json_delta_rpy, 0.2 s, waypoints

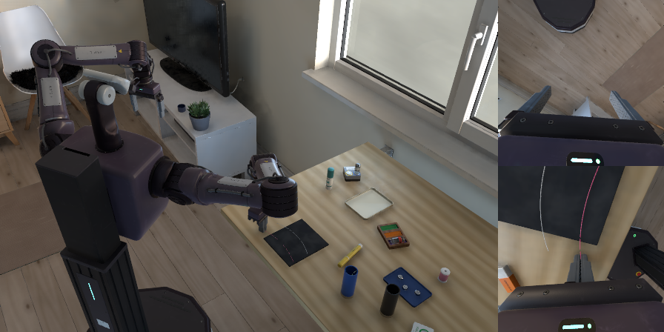R 289 -382 775, 0 0 -100, -97 23 0, 0. L 481 175 1015, 0 0 -100, 0 100 0, 110. Base. Camera -782 -814 1976, 71 32 -62, 40 -92 -1

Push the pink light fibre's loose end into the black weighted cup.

{"right": {"position": {"x": 0.0, "y": 0.0, "z": 21.0}}, "left": {"position": {"x": -0.1, "y": 0.1, "z": 0.1}, "rotation": {"roll": -0.1, "pitch": -0.1, "yaw": 0.0}}, "base": {"forward": 0.1, "left": 0.0, "turn_left": 0.0}}
